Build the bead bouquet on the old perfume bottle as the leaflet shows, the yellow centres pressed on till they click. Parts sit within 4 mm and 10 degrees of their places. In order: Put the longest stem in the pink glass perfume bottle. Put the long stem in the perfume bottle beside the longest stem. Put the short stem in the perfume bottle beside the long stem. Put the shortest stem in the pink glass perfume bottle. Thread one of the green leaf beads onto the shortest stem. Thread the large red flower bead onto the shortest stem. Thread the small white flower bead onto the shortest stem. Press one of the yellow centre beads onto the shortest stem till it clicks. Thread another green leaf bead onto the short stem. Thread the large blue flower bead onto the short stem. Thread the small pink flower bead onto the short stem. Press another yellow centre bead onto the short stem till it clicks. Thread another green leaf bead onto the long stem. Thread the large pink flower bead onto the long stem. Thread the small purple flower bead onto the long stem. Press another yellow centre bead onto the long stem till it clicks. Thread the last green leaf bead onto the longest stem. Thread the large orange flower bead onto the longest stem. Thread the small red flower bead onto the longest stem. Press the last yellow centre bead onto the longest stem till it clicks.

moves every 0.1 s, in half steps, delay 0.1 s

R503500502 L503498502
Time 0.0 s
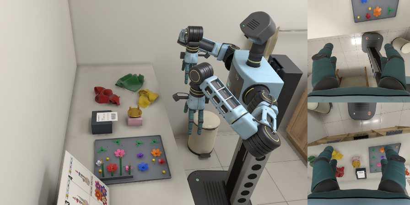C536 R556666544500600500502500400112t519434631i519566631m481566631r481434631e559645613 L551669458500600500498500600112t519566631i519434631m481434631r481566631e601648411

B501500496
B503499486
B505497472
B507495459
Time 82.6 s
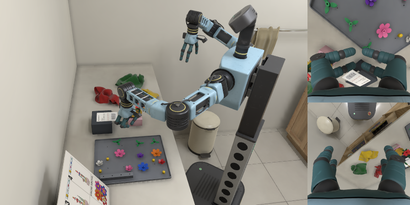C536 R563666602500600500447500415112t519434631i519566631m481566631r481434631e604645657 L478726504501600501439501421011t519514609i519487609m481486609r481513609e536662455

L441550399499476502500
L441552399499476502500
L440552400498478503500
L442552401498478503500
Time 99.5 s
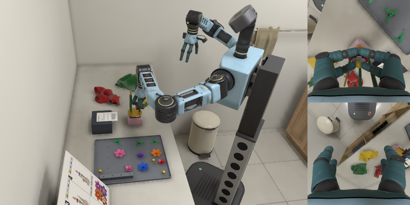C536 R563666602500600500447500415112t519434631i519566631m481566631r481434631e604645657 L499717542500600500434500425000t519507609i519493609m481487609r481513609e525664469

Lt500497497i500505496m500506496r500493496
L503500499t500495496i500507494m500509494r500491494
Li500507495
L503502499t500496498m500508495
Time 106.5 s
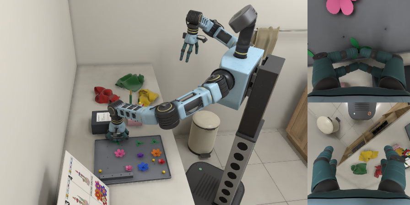C536 R564666602500600500447500415112t519434631i519566631m481566631r481434631e604645657 L468753510500600500400500503002t519509608i519491608m481494607r481506607e527672468

L503488499
L504474501
L516454501500502500500t500498499m500503498r500497498
L530438502500508500500t500497499i500503499
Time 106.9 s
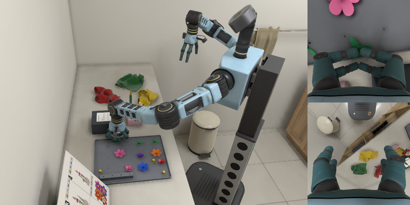C536 R563666602500600500447500415112t519434631i519566631m481566631r481434631e604645657 L468749510500600500400500503002t519509608i519491608m481494608r481507608e528671467

L547430503500520500500i500504499m500504498r500496498
L559430506500532500500t500497498i500505497m500505497r500496497
L563434511500540500500t500496498i500506497r500495497
L561438518499544497500i500506496m500505497
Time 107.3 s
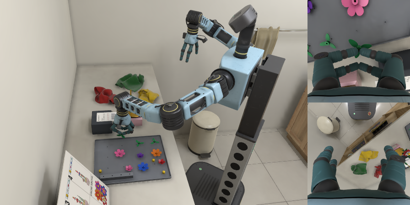C536 R564666602500600500447500415112t519434631i519566631m481566631r481434631e604645657 L477737511498600500402498520001t519509608i519491609m481494607r481506607e532665459

L561442525499546497500
L560442529499548497500r500495497
L558442532499548497500m500505497
L557444534499546497500
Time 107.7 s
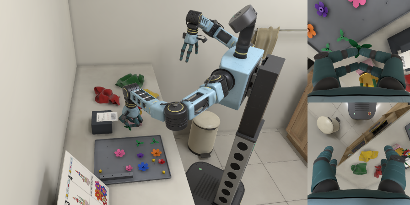C536 R563666602500600500447500415112t519434631i519566631m481566631r481434631e604645657 L487727516499600500412499547001t519509609i519491609m481494608r481506608e535662456

L555446536499546497500
L556446539501546498500
L554446542501548498500
L548446547500546500500
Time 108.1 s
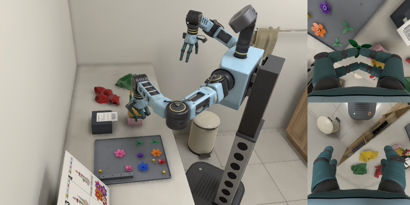C536 R563666602500600500447500415112t519434631i519566631m481566631r481434631e604645657 L497717522499600500428499570001t519509609i519491609m481494608r481506608e535661456

L539448556498546499500e470498530
L529450564498546499500
L517454570498546499500
L508460573501546498500
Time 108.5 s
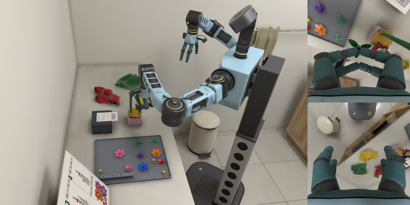C536 R563666602500600500447500415112t519434631i519566631m481566631r481434631e604645657 L502708533499600499451500587001t519509609i519491609m481494608r481506608e529661462

L498468577501546498500
L492476579500544500500
L487486583500538500500
L483496581502530501500
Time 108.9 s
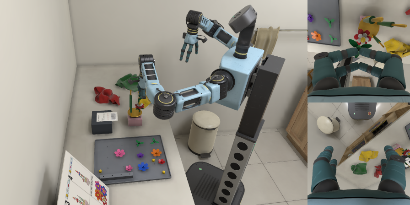C536 R563666602500600500447500415112t519434631i519566631m481566631r481434631e604645657 L501704547500600499477501597001t519509609i519491609m481494608r481506608e521662475

L486504566502518501500
L491508545
L497506522
hold
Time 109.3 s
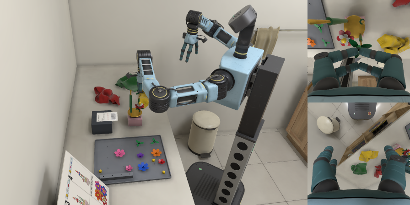C536 R563666602500600500447500415112t519434631i519566631m481566631r481434631e604645657 L498705557500600500485501599001t519509609i519491609m481494608r481506608e518663484

hold
hold
hold
hold
hold
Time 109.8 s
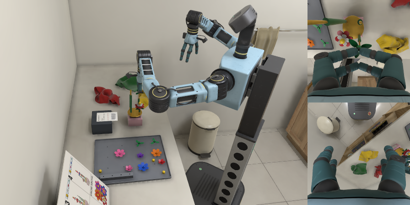C536 R563666602500600500447500415112t519434631i519566631m481566631r481434631e604645657 L498705557500600500485500599001t519509609i519491609m481494608r481506608e518663484

L503500499500508500500
L504502498500522500500
L502504497500534500500
L502506497500540500500
L502508497500534500500
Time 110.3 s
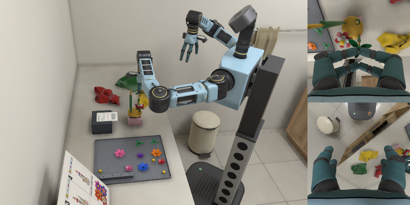C536 R563666602500600500447500415112t519434631i519566631m481566631r481434631e604645657 L498705557500600500499500600001t519509609i519491609m481494608r481506608e518663484

L502510497
L503512499
L503512499
L503512499
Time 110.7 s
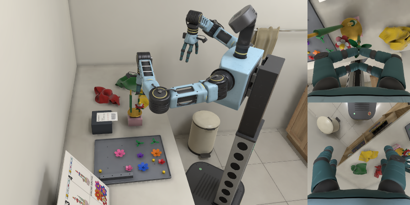C536 R563666602500600500447500415112t519434631i519566631m481566631r481434631e604645657 L498708556500600500511500599001t519509609i519491609m481494608r481506608e519664483

L503512499
L503512499
L503512499
L503512499
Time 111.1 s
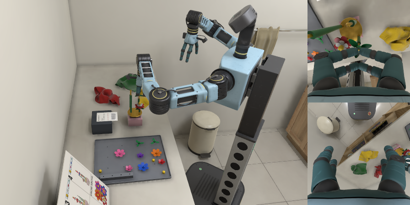C536 R563666602500600500447500415112t519434631i519566631m481566631r481434631e604645657 L498710556500600500511500599001t519509609i519491609m481494608r481506608e519665483

L504512501
L504514501
L503514499
L502514501
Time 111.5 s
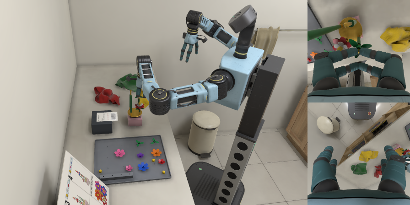C536 R563666602500600500447500415112t519434631i519566631m481566631r481434631e604645657 L498713556500600500511500599001t519509609i519491609m481494608r481506608e519666483

L502512501
L502512501
L503512499
L503508499
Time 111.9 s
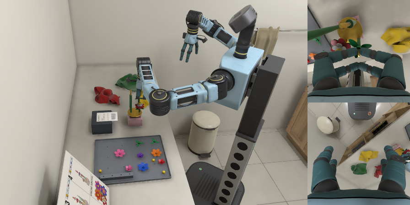C536 R563666602500600500447500415112t519434631i519566631m481566631r481434631e604645657 L498715556500600500511500599001t519509609i519491609m481494608r481506608e519666483

hold
hold
Lt500497498i500505497m500504498r500496498
L503496499t500499499i500501499m500501499r500499499
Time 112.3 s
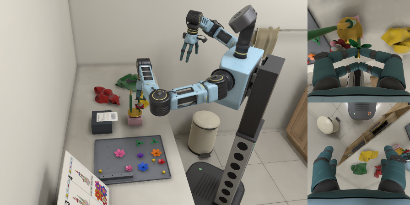C536 R564666602500600500447500415112t519434631i519566631m481566631r481434631e604645657 L498716556500600500511500599001t519509609i519491609m481494608r481506608e519667483

L503486499t500501500i500499500m500499500r500501500
L503472499t500504500i500496500m500497500r500503500
L503458499t500505500i500495500m500496500r500504500
L502452494i500497500m500495500r500505500
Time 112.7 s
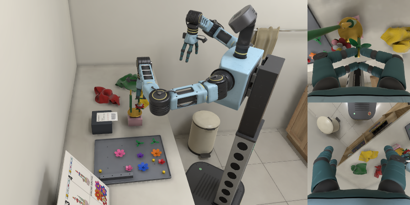C536 R563666602500600500447500415112t519434631i519566631m481566631r481434631e604645657 L498712556500600500510500599008t519512609i519488609m481492608r481509608e519665483

L503458475500502500500m500495500
L502468451500506500500
L501484418500514500500r500502501
L500498393500526500500m500499501
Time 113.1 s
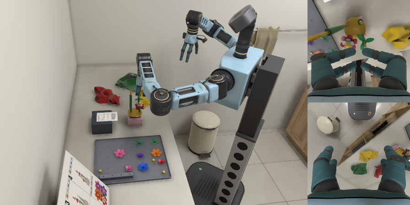C536 R563666602500600500447500415112t519434631i519566631m481566631r481434631e604645657 L498706548500600500514500599011t519514609i519487609m481487608r481513608e521663476

L501514379500536500500
L503530376498542499500
L505544380498544499500
L507552384497544501500
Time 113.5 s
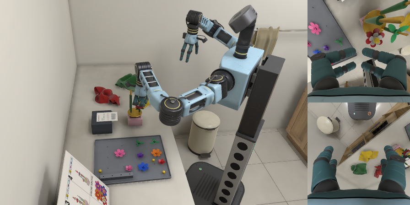C536 R563666601500600500447500415112t519434631i519566631m481566631r481434631e604645657 L498710526500600501538499593011t519514609i519487609m481487609r481513609e533661458

L508558386497544501500
L509562388498544499500
L510566390500544500500
L512566391500544500500
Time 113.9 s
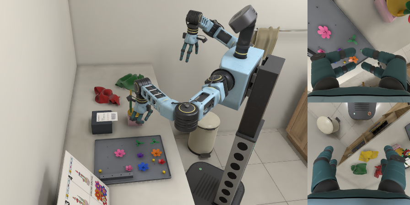C536 R563666602500600500447500415112t519434631i519566631m481566631r481434631e604645657 L499722506500600500562500579011t519514609i519487609m481486609r481513609e546656447

L512566391499546502500e559482468
L512566391499546502500
L510568393499544502500
L512566394500542500500
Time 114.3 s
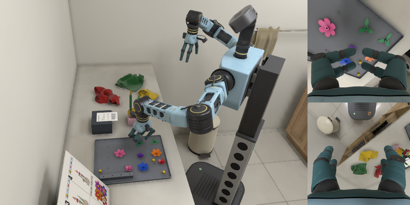C536 R563666602500600500447500415112t519434631i519566631m481566631r481434631e604645657 L500735486500600501581500558011t519514609i519487609m481487609r481513609e557652441

L510560405500532500500
L508552418499522502500
L508538440497512501500
L506524460
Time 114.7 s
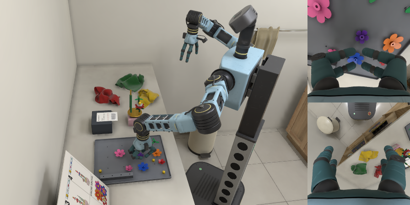C536 R563666602500600500447500415112t519434631i519566631m481566631r481434631e604645657 L502745471500600501590500544011t519514609i519487609m481487609r481513609e560651440

L504510481
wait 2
L503498499
hold
L503502499
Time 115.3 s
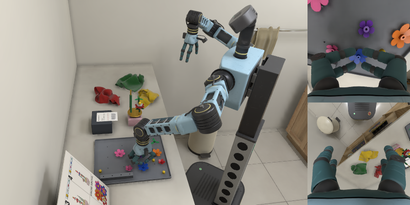C536 R563666602500600500447500415112t519434631i519566631m481566631r481434631e604645657 L502746468500600500590500544011t519514609i519487609m481487609r481513609e560650440

L502516501
L502532501
L502536501
L502530501
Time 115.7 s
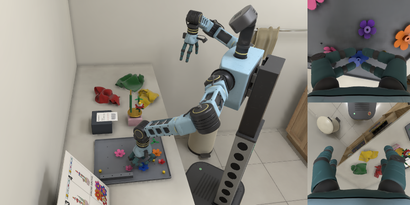C536 R563666602500600500447500415112t519434631i519566631m481566631r481434631e604645657 L502751468500600500590500544011t519514609i519487609m481487609r481513609e558652441

L503518499
hold
hold
Lt500495501i500505500m500504501r500496501
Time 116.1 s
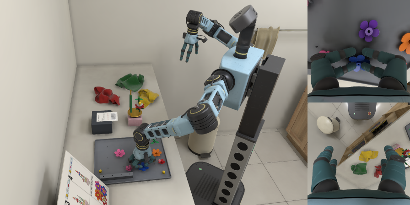C536 R564666602500600500447500415112t519434631i519566631m481566631r481434631e604645657 L502753468500600500590500544011t519514609i519487609m481487608r481513608e557652441

L502500501m500500501
Lt500495500i500505500r500498501
Lt500495499i500505499r500502500
Lt500499499i500501499m500501499r500499499
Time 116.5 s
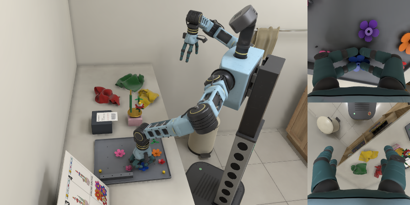C536 R564666602500600500447500415112t519434631i519566631m481566631r481434631e604645657 L502753468500600499590500544000t519508609i519492609m481488609r481511609e557652441

Lt500499498i500502498m500504498r500496498
Li500502498m500504498r500495498
Lt500499499
hold
hold
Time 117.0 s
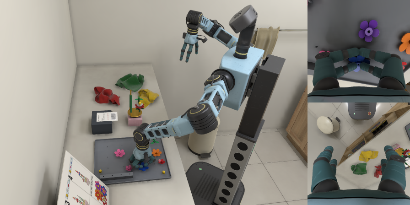C536 R564666602500600500447500415112t519434631i519566631m481566631r481434631e604645657 L502753468500600499590500544000t519507608i519493608m481489608r481510608e557652441

L502488501
L502476504
L503458517t500499500i500502499m500503499
L507444536502504501500t500498499i500503498m500504498r500497498
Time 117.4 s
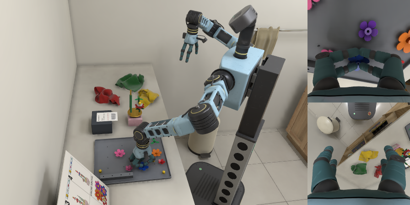C536 R563666602500600500447500415112t519434631i519566631m481566631r481434631e604645657 L502750469500600500590500544000t519507608i519494608m481490608r481508608e558651441

L509434564502514501500r500496498e509500497
L512432588500524500500t500497498i500504497m500505497r500495497e497508501
L512434603500534500500t500497498i500505497m500505497r500495497
L513434608500540500500m500506497
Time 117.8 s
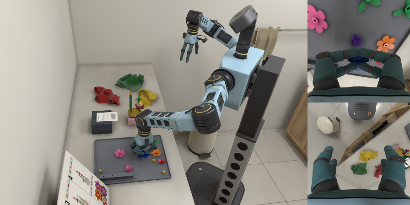C536 R564666602500600500447500415112t519434631i519566631m481566631r481434631e604645657 L503738483499600500595501532000t519506608i519494607m481490608r481508608e559651441

L513436611500542500500
L514436610501544498500
L514436610501544498500r500494496
L513436611501544498500
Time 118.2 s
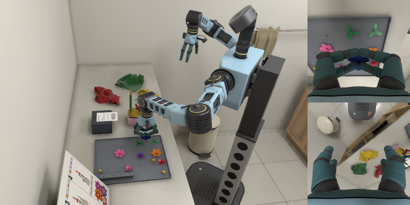C536 R563666602500600500447500415112t519434631i519566631m481566631r481434631e604645657 L505727503499600500600501506000t519506608i519495607m481491609r481508608e551654444

L512438613500544500500
L512438613500544500500
L511438612500542500500
L509438611500542500500
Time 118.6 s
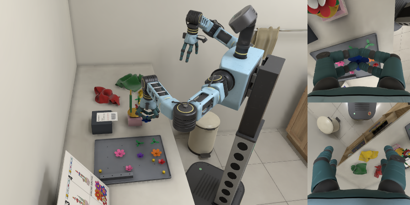C536 R563666602500600500447500415112t519434631i519566631m481566631r481434631e604645657 L507715523499600500598501479000t519506608i519495607m481490609r481508608e538659453

L503440612500544500500e420514588
L493444612501544498500m500506495
L479452612500542500500
L466462610500538500500
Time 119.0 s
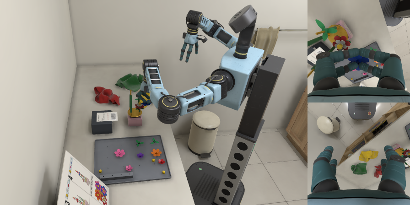C536 R563666602500600500447500415112t519434631i519566631m481566631r481434631e604645657 L505705543500600500588500453000t519506608i519495607m481490609r481508608e524662470

L459480598502530501500
L459498581502520501500
L469508556
L481512535
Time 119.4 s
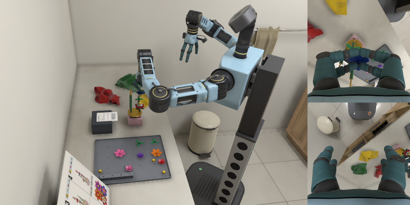C536 R563666602500600500447500415112t519434631i519566631m481566631r481434631e604645657 L498704558501600499580499441000t519506608i519495607m481490609r481508608e518663486

L491508516
hold
hold
hold
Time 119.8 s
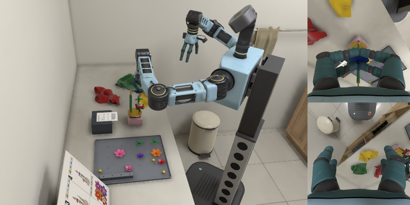C536 R564666602500600500447500415112t519434631i519566631m481566631r481434631e604645657 L497705561500600500581500441000t519506608i519495607m481490609r481508608e517663488

hold
hold
L501500498
hold
L501500498
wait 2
L503500499500508500500
L504502498500522500500
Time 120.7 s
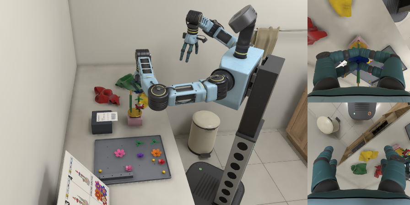C536 R563666602500600500447500415112t519434631i519566631m481566631r481434631e604645657 L496705560500600500580500441000t519506608i519495607m481490609r481508608e517663488

L506504495500532500500
L506506495500538500500
L506506495500532500500
L504508498499520502500
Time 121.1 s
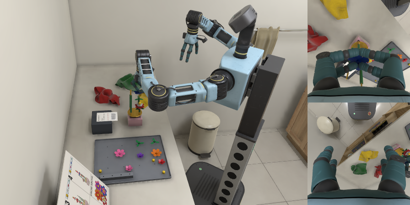C536 R563666602500600500447500415112t519434631i519566631m481566631r481434631e604645657 L497706560500600500567500426000t519506608i519495607m481490609r481508608e518664487

L503510499
L503512499
L504514501
L503514499
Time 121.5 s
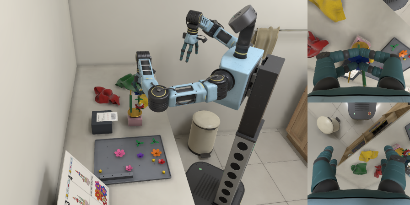C536 R563666602500600500447500415112t519434631i519566631m481566631r481434631e604645657 L497708559499600500563500422000t519506608i519495607m481490609r481508608e518664486

L503514499
L503512499
L503512499
L503512499
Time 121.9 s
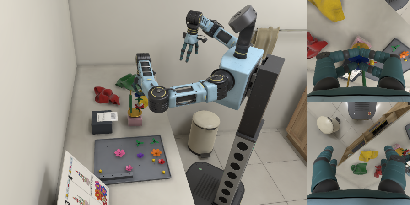C536 R563666602500600500447500415112t519434631i519566631m481566631r481434631e604645657 L497711559500600500563500422000t519506608i519495607m481490609r481508608e518665486

L503514499
L503514499
L503510499
hold
